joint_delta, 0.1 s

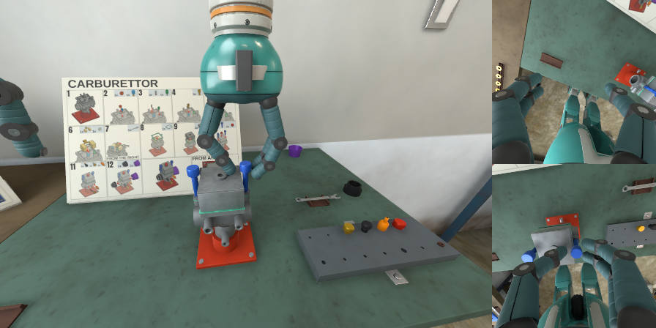R joints 87 40 -68 106 -94 93 -2, 403 -40 169, 0 0 -100, -9 -100 0, 21, tips 0 -19 145, 12 19 147, -12 19 147. L joints 85 79 -67 124 -81 87 -5, 370 239 221, 0 -1 -100, 35 -94 1, 95, tips 0 56 146, 12 -55 147, -12 -56 147. Torso joints 482. Base. Head -9 29. Camera 198 -14 284, 87 -13 -48, -15 -99 0

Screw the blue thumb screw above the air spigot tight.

R503502495504503495218502t500498500i500501500m500500500 Lt500500500i500500500m500500500 B500500500 E501500
